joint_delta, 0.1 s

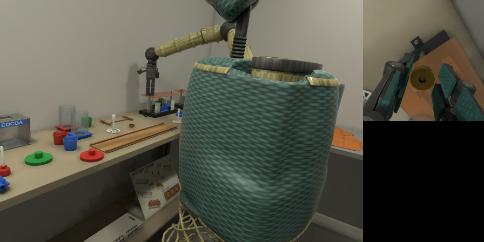R joints 134 25 37 89 -46 -67 -20, 817 -182 152, -1 -1 -100, 82 -57 -1, 36. Torso joints 540. Base. Camera -460 670 404, 72 -64 -26, -64 -76 10

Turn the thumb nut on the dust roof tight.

R475529551501452471251500 T499
